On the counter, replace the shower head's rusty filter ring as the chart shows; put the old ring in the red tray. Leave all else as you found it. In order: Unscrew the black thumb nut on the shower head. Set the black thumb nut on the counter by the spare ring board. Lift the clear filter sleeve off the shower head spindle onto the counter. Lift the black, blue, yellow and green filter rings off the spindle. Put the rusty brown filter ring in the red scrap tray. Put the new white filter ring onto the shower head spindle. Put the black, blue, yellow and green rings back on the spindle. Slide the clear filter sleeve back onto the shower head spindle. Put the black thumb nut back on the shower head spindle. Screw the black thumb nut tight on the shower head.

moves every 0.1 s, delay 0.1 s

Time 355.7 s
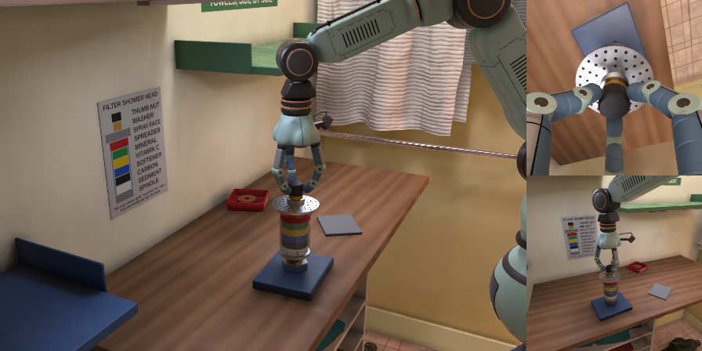C519 R514592505500600501520501402028t500478646i519511646m481511646e597505512

R500499500500528500500
R500499500500546500500t500507498i491495496m509493496
R500499500500553500500t500508497m510492495
R500499500500555500500t500509496i489494494m511492494
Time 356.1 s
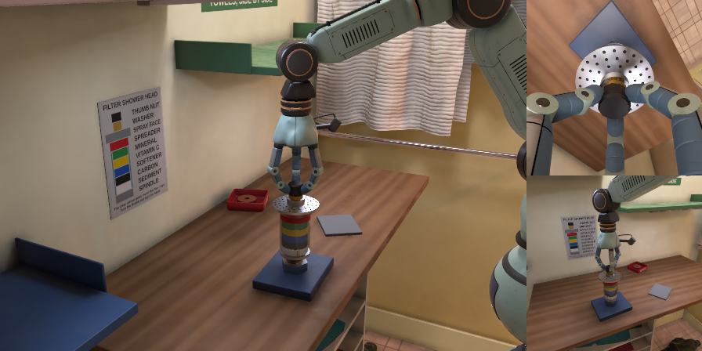C519 R514592505500600501471500404026t500480646i518510646m482512646e597505512

R500500500500555500500t500511495i487493493m513491493
R500500500500555500500m513490493
R500499500500555500500
R500499500500554500500
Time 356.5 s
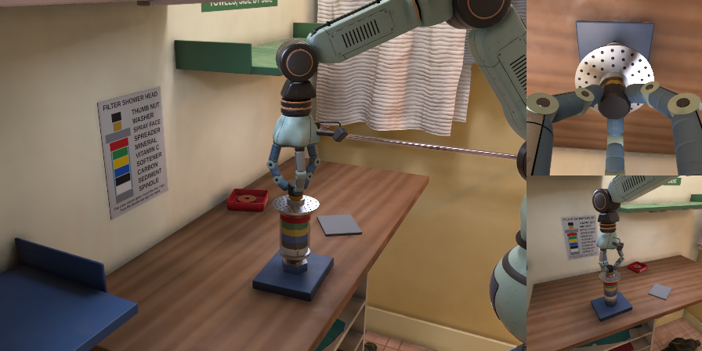C519 R514592505500600501415500447025t500480646i518510646m482511646e597505512

R500499500500555500500
R500499500500555500500
R500499500500555500500
R500499500500555500500
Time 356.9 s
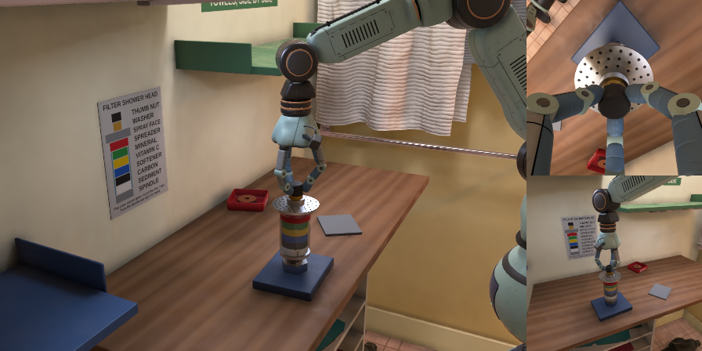C519 R514592505500600501407500536025t500480646i518510646m482511646e597505512

R500499500500555500500
R500499500500555500500
R500499500500554500500
R500499500501555500500
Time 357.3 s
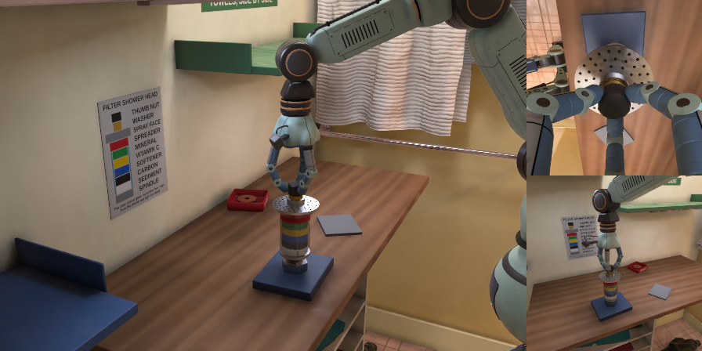C519 R514592505500600500463500593025t500480646i518510646m482511646e597505513

R500500500501555500500
R500500500500555500500
R500499500500555500500
R500499500501555500500
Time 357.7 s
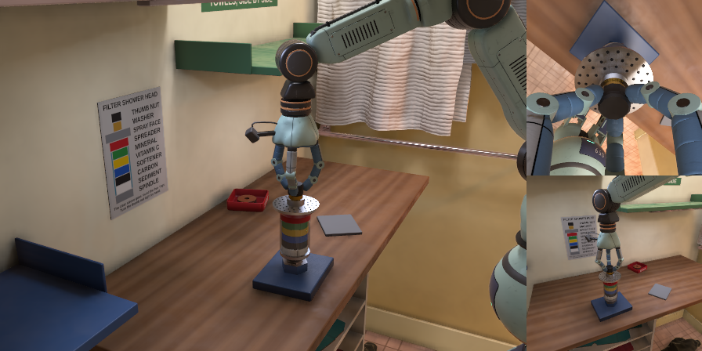C519 R514592505500600500542500591025t500480646i518510646m482511646e597505513

R500500500501555500500
R500500500500551500500
R500499500500532500500
R500499500500512500500
